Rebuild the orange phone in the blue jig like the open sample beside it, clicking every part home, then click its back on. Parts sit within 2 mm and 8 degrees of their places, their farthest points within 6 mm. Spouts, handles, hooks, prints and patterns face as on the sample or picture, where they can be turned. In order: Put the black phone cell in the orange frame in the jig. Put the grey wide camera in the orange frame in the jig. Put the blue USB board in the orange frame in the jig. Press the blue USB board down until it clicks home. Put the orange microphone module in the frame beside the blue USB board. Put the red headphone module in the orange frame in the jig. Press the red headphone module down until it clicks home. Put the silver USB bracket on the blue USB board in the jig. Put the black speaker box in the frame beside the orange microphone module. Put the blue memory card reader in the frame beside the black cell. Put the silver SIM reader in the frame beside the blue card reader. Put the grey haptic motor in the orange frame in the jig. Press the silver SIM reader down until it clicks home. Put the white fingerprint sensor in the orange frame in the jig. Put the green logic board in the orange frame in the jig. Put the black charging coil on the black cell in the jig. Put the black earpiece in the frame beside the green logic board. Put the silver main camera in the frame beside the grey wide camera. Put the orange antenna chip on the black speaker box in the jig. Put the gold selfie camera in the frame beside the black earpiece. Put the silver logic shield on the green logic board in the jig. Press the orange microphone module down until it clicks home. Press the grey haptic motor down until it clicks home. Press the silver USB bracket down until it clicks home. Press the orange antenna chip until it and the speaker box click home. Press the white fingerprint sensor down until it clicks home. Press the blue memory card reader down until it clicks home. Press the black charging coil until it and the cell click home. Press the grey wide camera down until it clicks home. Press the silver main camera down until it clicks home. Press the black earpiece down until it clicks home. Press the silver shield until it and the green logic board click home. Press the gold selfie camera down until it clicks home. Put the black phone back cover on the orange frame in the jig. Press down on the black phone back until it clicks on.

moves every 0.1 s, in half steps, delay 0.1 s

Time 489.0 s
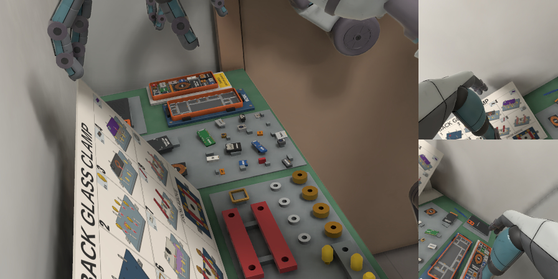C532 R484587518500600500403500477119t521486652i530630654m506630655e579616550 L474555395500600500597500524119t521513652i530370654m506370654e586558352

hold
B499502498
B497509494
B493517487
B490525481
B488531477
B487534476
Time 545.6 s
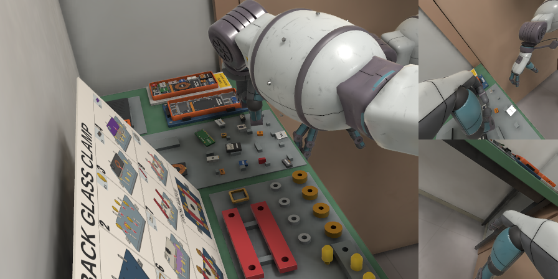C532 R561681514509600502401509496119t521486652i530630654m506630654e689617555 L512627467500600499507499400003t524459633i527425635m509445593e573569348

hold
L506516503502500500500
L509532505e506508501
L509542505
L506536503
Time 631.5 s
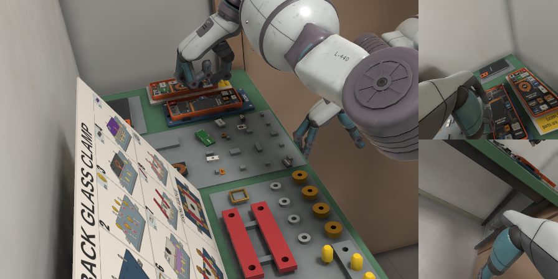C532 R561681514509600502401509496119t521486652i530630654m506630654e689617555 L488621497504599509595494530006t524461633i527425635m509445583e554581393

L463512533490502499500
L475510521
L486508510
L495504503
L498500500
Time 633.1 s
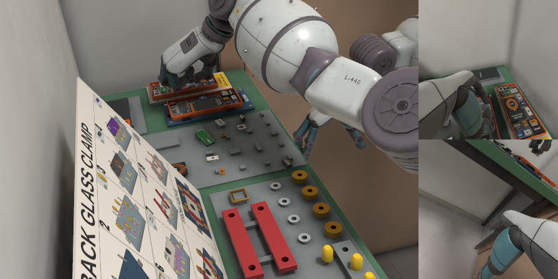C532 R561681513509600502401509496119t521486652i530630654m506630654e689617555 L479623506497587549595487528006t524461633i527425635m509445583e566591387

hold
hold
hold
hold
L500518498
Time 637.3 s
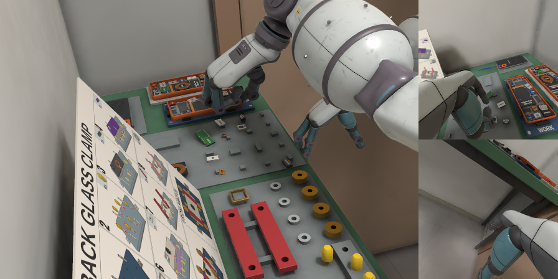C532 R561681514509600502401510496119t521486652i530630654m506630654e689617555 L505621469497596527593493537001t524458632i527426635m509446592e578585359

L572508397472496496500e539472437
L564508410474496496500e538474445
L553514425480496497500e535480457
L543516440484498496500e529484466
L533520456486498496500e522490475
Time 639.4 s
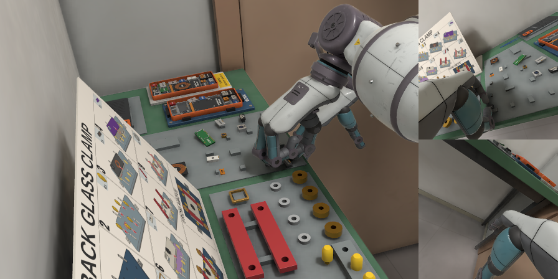C532 R561681514509600502401509496119t521486652i530630654m506630654e689617555 L525635438500600500590500543001t524458633i527426635m509446593e594580343

hold
L500502500498500500500t500499500i500501500
Lt500495500i500505500
hold
Li501505500
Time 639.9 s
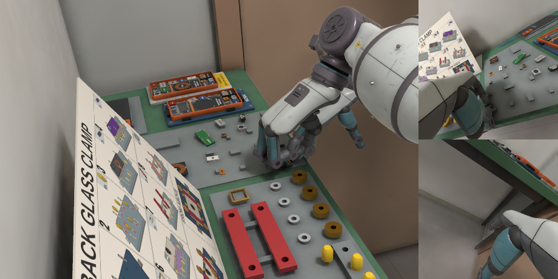C532 R561681514509600502401509496119t521486652i530630654m506630654e689617555 L526636439500600500591500542000t524457633i527427635m509446593e594581343

Lt500497501i501505500
Lt500497501i500499500
Li500499500
Lt500501500i500501500
Lt500500499i500504499m500500498
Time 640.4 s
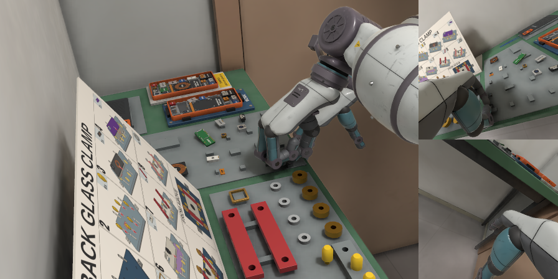C532 R561681514509600502401509496119t521486652i530630654m506630654e689617555 L525636438500600499591500543000t524451633i527430635m509446593e594581343

Lt500499499m500501496
hold
Lt500499499m500500496
Lm500500496
Lm500500496
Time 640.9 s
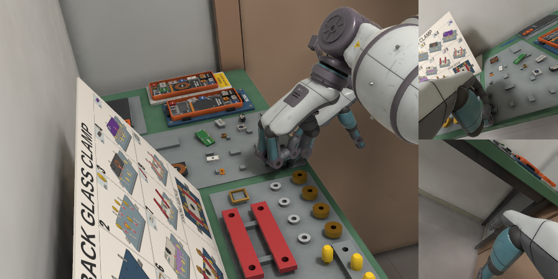C532 R561681514509600502401509496119t521486652i530630654m506630654e689617555 L525636438500600499590500543000t524451632i527432635m509447589e594581343

Li500503499m500500497
Lm500499497
hold
Lt500499500
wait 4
Lt500501500i500500499m500500502
Lt500505501i499496500m500500506
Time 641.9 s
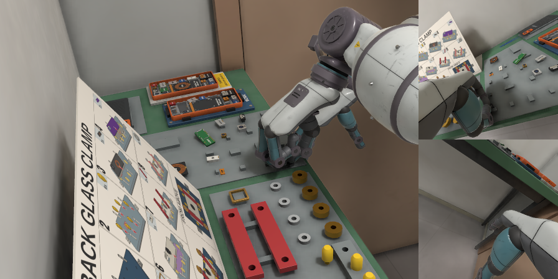C532 R561681514509600502401509496119t521486652i530630654m506630654e689617555 L525636438500600499590500543000t524451632i527433636m509445583e594581343

Lt500508501i499493500
Lt500508501i499493500
Lt500507501m500500503
Lt501505501m500500503
Lt501504501
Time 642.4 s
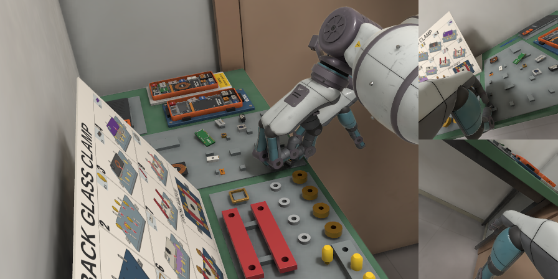C532 R561681514509600502401509496119t521486652i530630654m506630654e689617555 L525636438500600499591500542002t523458633i527425635m509446590e594581343

L500496500m500500502
L500480498e493488493
L501460496m500500501e489482490
L501452494t500499500e490480488
L503460494500500500500t500498500
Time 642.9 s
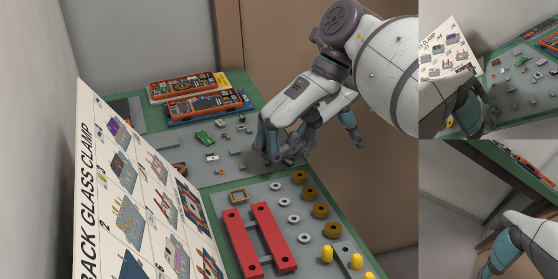C532 R561681514509600502401509496119t521486652i530630654m506630654e689617555 L525631438500600500591501542006t524461634i526425635m509446592e593579342

L501474494
L501484496
L501492496
hold
hold
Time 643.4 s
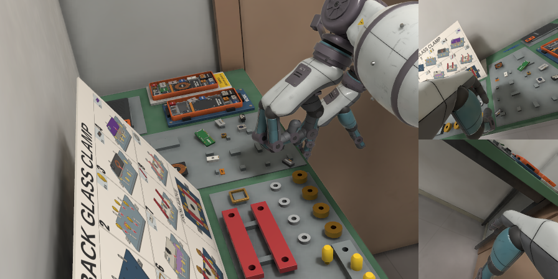C532 R561681514509600502401509496119t521486652i530630654m506630654e689617555 L526626437499600500591501542004t524459634i526425635m509446592e592577340

hold
L502520502502478500500
L505538505504460503500
L509550507506458503500
L505544505504470503500e506536531
L504534503500484502500
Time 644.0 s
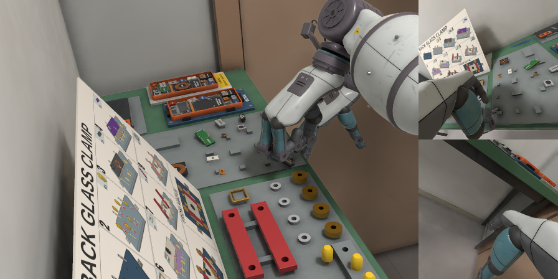C532 R561681514509600502401510496119t521486652i530630654m506630654e689617555 L527631437498600502580500560004t524459634i526425635m509446592e593584346

L500522502
hold
hold
L500504498
hold
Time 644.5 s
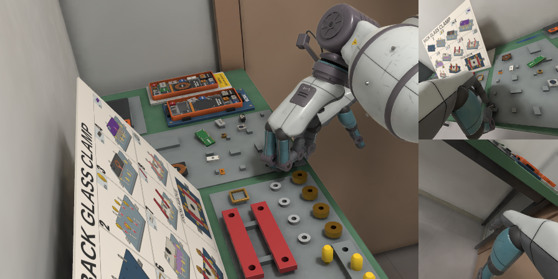C532 R561681514509600502401509496119t521486652i530630654m506630654e689617555 L527636438497600502576501565003t524459633i526425635m509446593e594586348

hold
Lt500498500i501503500
Lt500496500i501505500
hold
Lt500496500i500505500
Lt500497500i500505500
Lt500500499i500501499
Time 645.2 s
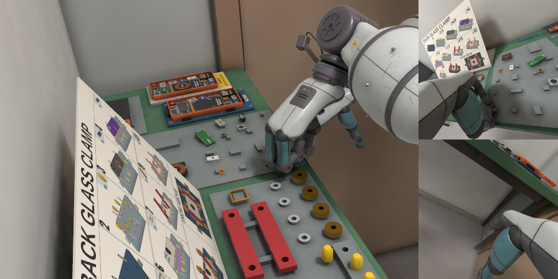C532 R561681514509600502401509496119t521486652i530630654m506630654e689617555 L527636437497600502576501565000t524456633i527429636m509446593e594586348

Lt500498498i500502498m500500497
Lm500501496
Lt500497499i500504499
Lm500500496
Lm500500496
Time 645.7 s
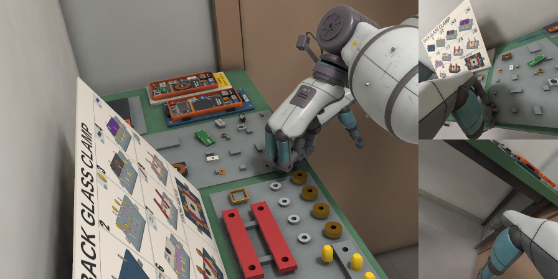C532 R561681514509600502401509496119t521486652i530630654m506630654e689617555 L527636438497600502576501565000t524456633i527430635m509446589e594586348

Lm500500496
hold
L500494502i501503498m500499498
L499466506
L493434517500502500500
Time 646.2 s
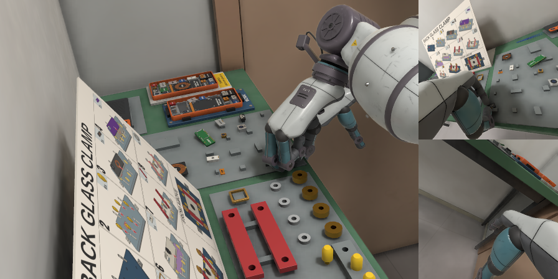C532 R561681514509600502401509496119t521486652i530630654m506630654e689617555 L527636438497600502576501565000t524456633i527430636m509446584e594586348

L477420549498510498500e440492538
L459428585494518497500t500498499i500502499e413496568
L445452613492524497500e401502597
L453478602492520497500t500499501i500501501m500500509e420504589
L473496559t500497501i500502501
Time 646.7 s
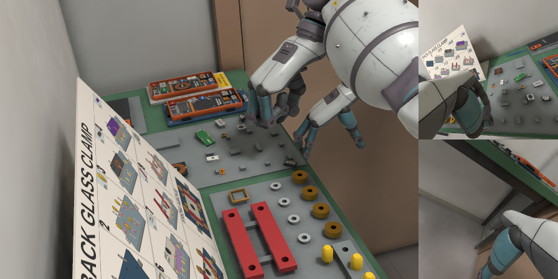C532 R561681513509600502401509496119t521486652i530630654m506630654e689617555 L520620452498600500582502557000t524453632i528433634m509445584e579585360

hold
Lt500496500
Lt500499499
Lt500499499i500503499m500500497
Lt500499499m500501496
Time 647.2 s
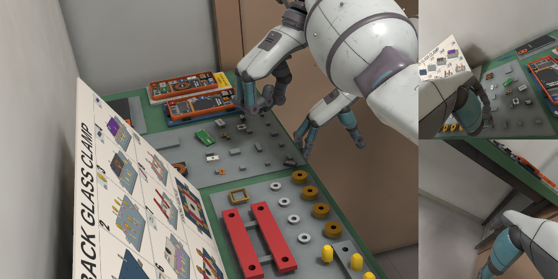C532 R561681513509600502401509496119t521486652i530630654m506630654e689617555 L517619459499600498585502553000t524451633i528434636m509445592e573586367

Li500502499m500500497
Lt500501500i500498500m500501500
Lt500505500i499492500m500500503
Lt500508501i499490500
Lt500506500m500500503
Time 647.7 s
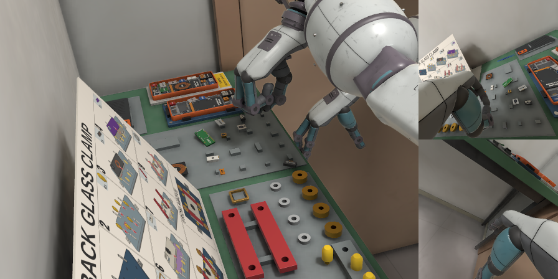C532 R561681514509600502401509496119t521486652i530630654m506630654e689617555 L517619459499600498585502553000t524453633i528433635m509446590e573586367

hold
hold
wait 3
L506492485500520500500t500502500i499498500
L515488466500542500500t500505500i499495500
L525488441502564500500t500506500i499494500e582464381
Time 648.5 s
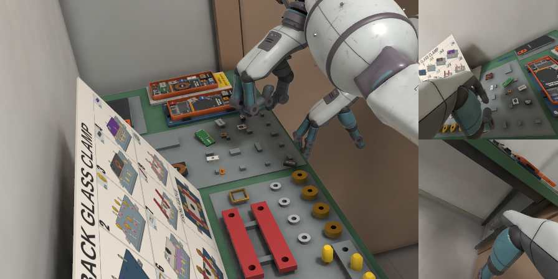C532 R561681514509600502401510496119t521486652i530630654m506630654e689617555 L517619459499600498587502550003t524459633i527424636m509446593e574585365

L531496426504578501500e632480368
L534508418504586503500e663482368
L534518422503586505500e657470381
L522528443503574505500e615454408
L513536464504558503500
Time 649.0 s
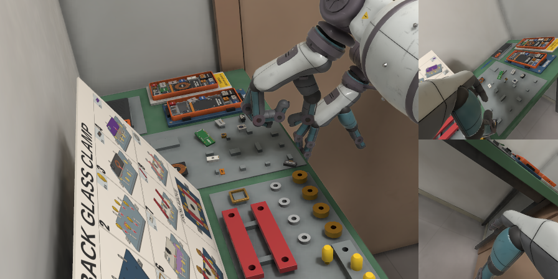C532 R562681513509600502401509496119t521486652i530630654m506630654e689617555 L525620441497600499598503481012t524465633i526418636m509446593e607576332

L503530482502536502500
L501522490
L502510498502504500500
L502504498
hold
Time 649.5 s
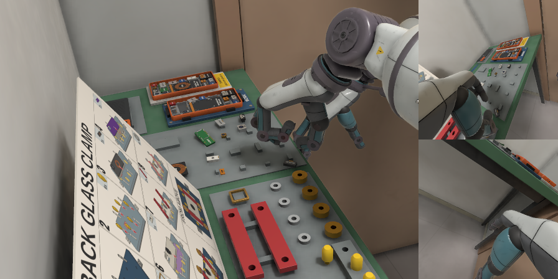C532 R561681514509600502401509496119t521486652i530630654m506630654e689617555 L526626437496600501592504461012t524465633i526418636m509446593e611571327

hold
hold
L499518504500502500500
L501536506
L503546508
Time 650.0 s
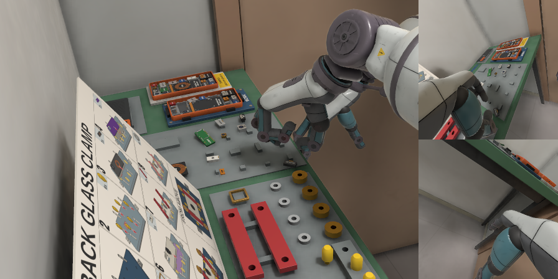C532 R561681514509600502401509496119t521486652i530630654m506630654e689617555 L525627437496600501592504460012t524465633i526418636m509446593e611571327

L503542507
L500532502
L500522502
hold
hold
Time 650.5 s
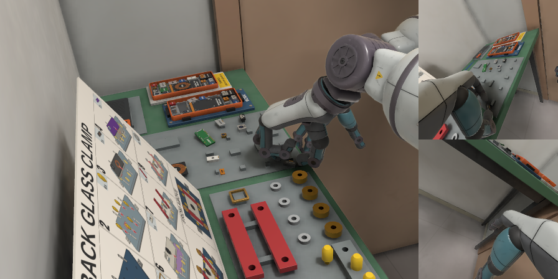C532 R561681514509600502401509496119t521486652i530630654m506630654e689617555 L526636439496600501591504460012t524465633i526418636m509446593e613575329

L500500498
hold
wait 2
Lt500498500i500502500
Lt500495500i500505500
Li501505500
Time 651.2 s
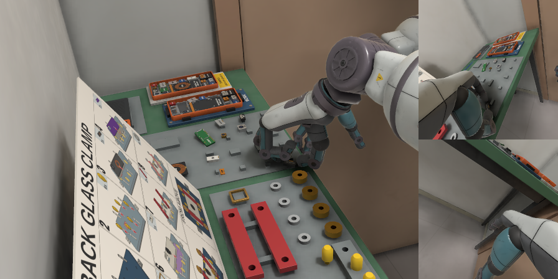C532 R561681514509600502401509496119t521486652i530630654m506630654e689617555 L526636439496600501591504460012t524465633i526419636m509446593e613575329

Li501505500
Li501505500
Lt500502500i500502499m500500499
Lt500500499i500502498m500500496
Lt501500499
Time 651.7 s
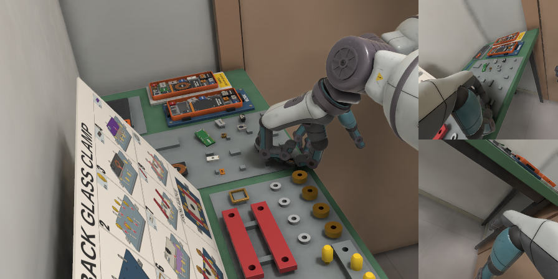C532 R561681514509600502401509496119t521486652i530630654m506630654e689617555 L526636439496600501591504460006t524462634i527424636m509446593e613575329

Lt501496499i501503499m500500496
Lm500500496
Lm500500496
Lm500500496
L498484502m500499497
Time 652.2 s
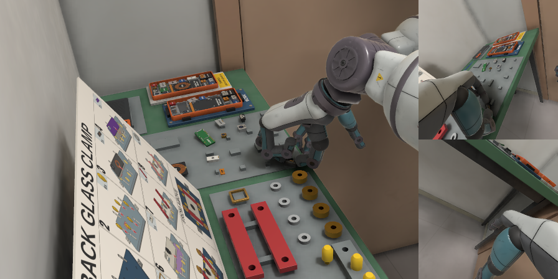C532 R561681514509600502401509496119t521486652i530630654m506630654e689617555 L526636439496600501591504460006t524462633i527424636m509446586e613575329

L497454506
L488430525500510502500
L481426550498526502500
L466440578493540503500e412496536
L455460599492546503500
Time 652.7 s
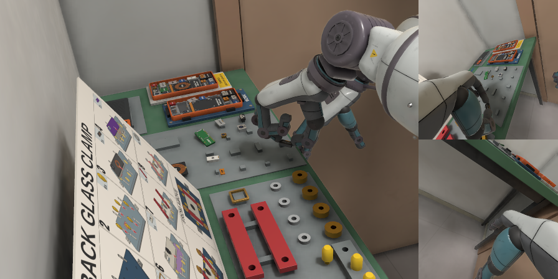C532 R561681513509600502401509496119t521486652i530630654m506630654e689617555 L524625443495600501588505453007t524462634i527424636m509445583e607574330

L447480614493548503500
L446492620494548501500
L448496618493548503500
L449498616493548503500
L452502608493544503500
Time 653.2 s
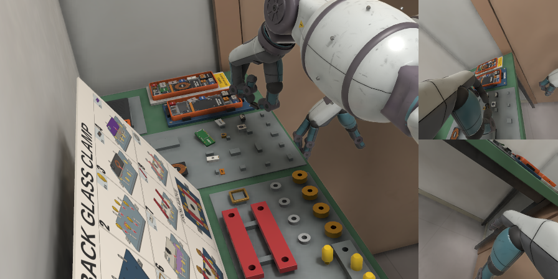C532 R561681514509600502401509496119t521486652i530630654m506630654e689617555 L511620473492600496559501419007t524462634i527424636m509445583e576577353

L456502597494538501500e417488583
L464506582496532501500e431486573
L470508566496528501500e447488561
L478512551496522501500
L483508536498514502500
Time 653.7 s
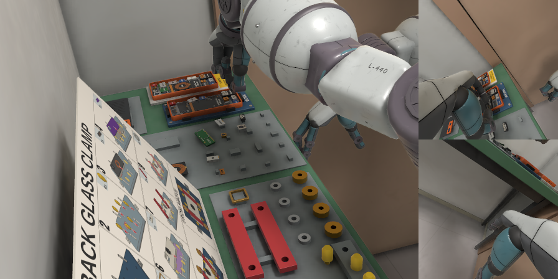C532 R561681514509600502401510496119t521486652i530630654m506630654e689617555 L501621493490599493534497406007t524462634i527424636m509445583e561575369

L489506523500508500500
L496506512
hold
L500500500
hold
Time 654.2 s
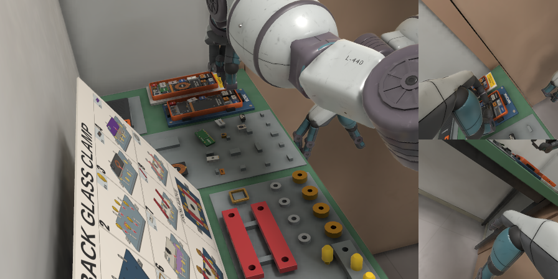C532 R561681514509600502401509496119t521486652i530630654m506630654e689617555 L499622499489599493527496404007t524462634i527424636m509445583e558574375

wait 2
L502520500
L504538503
L506548503
L502542502
L500532500
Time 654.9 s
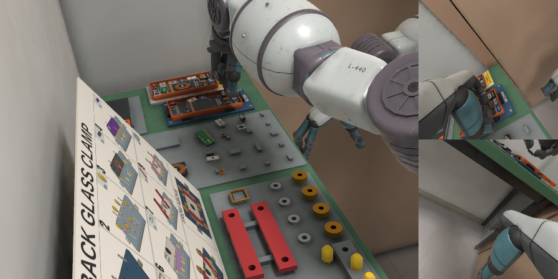C532 R561681514509600502401510496119t521486652i530630654m506630654e689617555 L500628499489599493527496404007t524462634i527424636m509445583e559577375

L500522500
hold
hold
hold
Lt501497499i500502500
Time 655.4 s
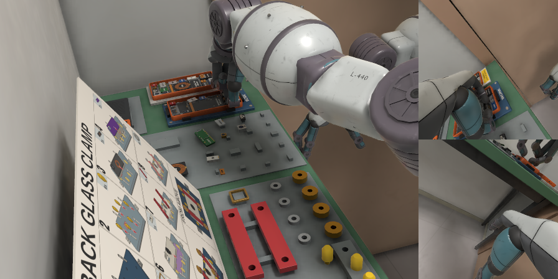C532 R561681514509600502401509496119t521486652i530630654m506630654e689617555 L500633499489599493527496404007t524462634i527424636m509445583e560579376

Lt500499500i500501500
Lt500501500i500499500
hold
Lt500502500
Lt500502500i500497500m500500503
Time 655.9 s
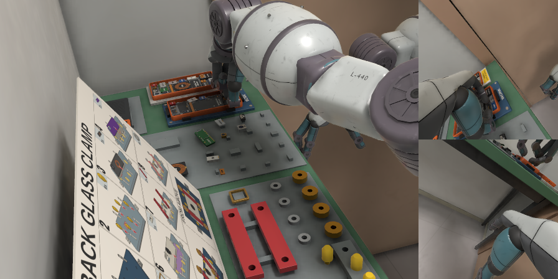C532 R561681514509600502401509496119t521486652i530630654m506630654e689617555 L500633499489599493527496404008t524463634i527423636m509445583e560579376

Lt500501500i499497500m500501506
Lm500500507
L500498500t500499500m500500506
L500482500
L500464500m500500502
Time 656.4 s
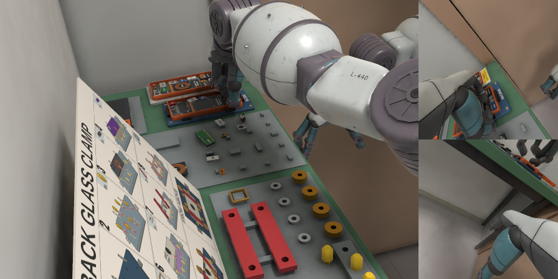C532 R561681514509600502401509496119t521486652i530630654m506630654e689617555 L500633499489599493527496404010t524463634i526420636m509445591e560579376

L500456502
L502464502
L500476500
L500484500m500500501
L500492500
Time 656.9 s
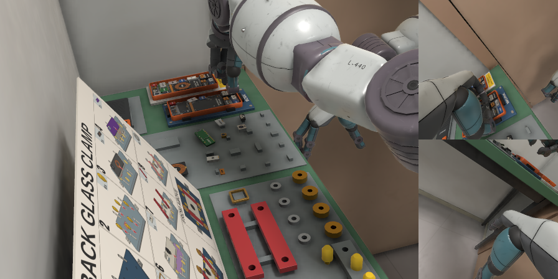C532 R561681514509600502401509496119t521486652i530630654m506630654e689617555 L500624499489599493527496404009t524463634i526420636m509446592e558576375

hold
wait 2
Lt504498501i499496502m500500501
Lt530484502i499477510m499501518
Lt553463493i500435505m497464555
Lt555442477i505418489m496399553
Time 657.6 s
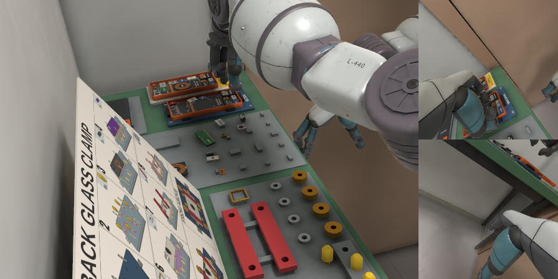C532 R561681514509600502401509496119t521486652i530630654m506630654e689617555 L500624499489599493527496404008t541456637i525407643m508447603e558576375

Lt530433462i512430475m499374518
Lt497440460m501403484
Lt487464474i508486487
Lt491486490i503497497m500491493
Lt496503506i503507508m500528517
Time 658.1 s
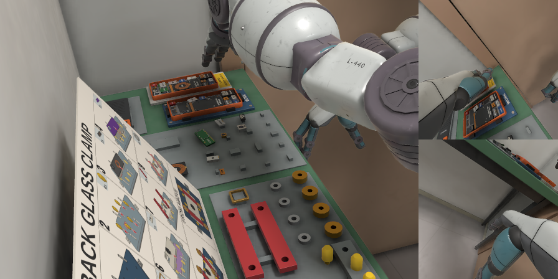C532 R561681514509600502401509496119t521486652i530630654m506630654e689617555 L500623499489599493527496404033t577375592i537324621m506318633e558576375

Lt493514516i503524521m500598515
Lt482522522i503531524m501628468
Lt474523517i502524516m501599434
Lt476514510i501513507m501540437
Lt484506502i500511505
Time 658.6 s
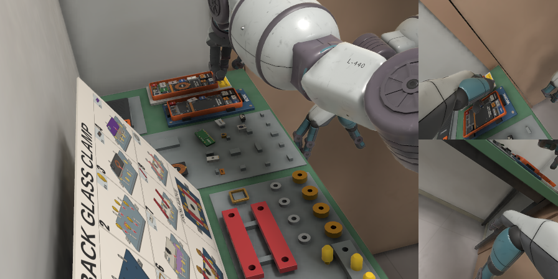C532 R561681514509600502401509496119t521486652i530630654m506630654e689617555 L500624499489599493527496404000t554397615i541355645m507450601e558576375

Lt495504502m500501491
Lt499504502m500499493
L504500499502488500500t501504502
L515498496504470501500t500502500
L529498492508446499500
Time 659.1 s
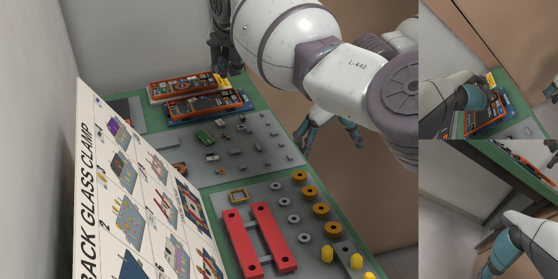C532 R561681514509600502401509496119t521486652i530630654m506630654e689617555 L500624499489599494532497405000t545404618i540364649m507450581e559576375

L540494490510428499500
L546496489510416499500
L548494489510410499500
L548494491508406499500e556576549
L548494491506406499500e547572565
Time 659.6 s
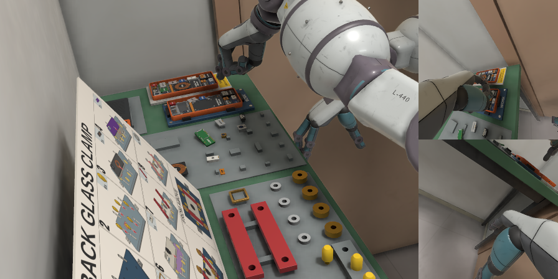C532 R561681514509600502401509496119t521486652i530630654m506630654e689617555 L510622496495600497583503445000t545404617i540364650m507450580e572591376

L546494491505410497500e539566578
L544500490503414496500e538560584
L533502493501428496500e529546579
L521508497498448498500e519530561
L510512497498468498500e509518538
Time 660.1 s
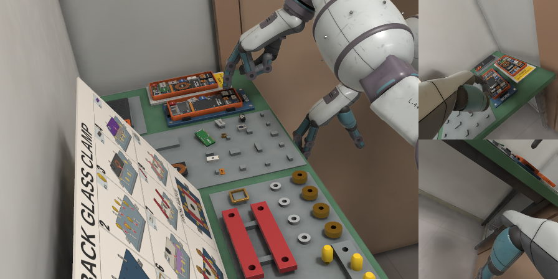C532 R561681514509600502401509496119t521486652i530630654m506630654e689617555 L520622494499600501599501513000t544404617i540364650m507450580e583606393

Le501508518
hold
hold
hold
L494514511498506500500
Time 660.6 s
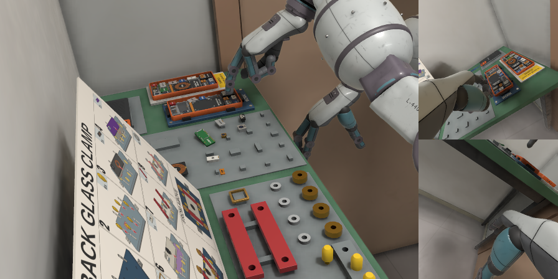C532 R561681514509600502401509496119t521486652i530630654m506630654e689617555 L521623494499600500598501522000t544404617i540364650m507450580e584609398

L489526521498510500500
L489532519500512500500
L492526511500508500500
L498518502
L500512500
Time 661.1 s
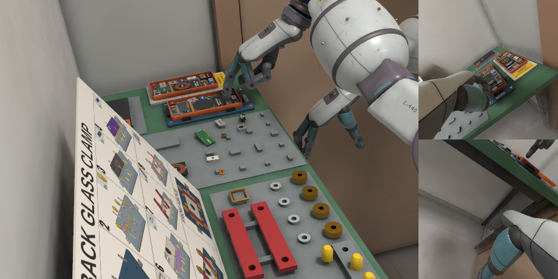C532 R561681514509600502401509496119t521486652i530630654m506630654e689617555 L519629497500600499599501515000t545404617i540364650m507450580e584609398

L502506500
L502504500
L502502502502498500500
L503502505500496500500
L503500507500494500500
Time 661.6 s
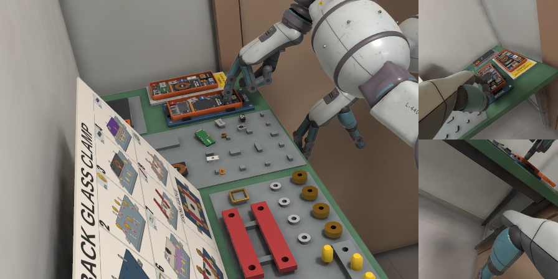C532 R561681514509600502401509496119t521486652i530630654m506630654e689617555 L520630497500600499599501516000t544404617i540364650m507450580e585609398

L503500507500492500500
L501500504500492500500
L501500504500494500500
hold
hold
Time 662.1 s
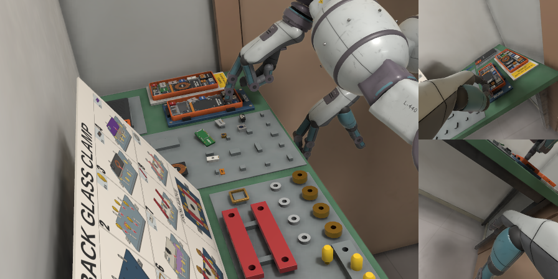C532 R561681514509600502401509496119t521486652i530630654m506630654e689617555 L520630498500600499598501522000t544404617i540364650m507450580e586611401

L500494500
L498486500
L499476496e488492498
L501470490e487490494
L505468479
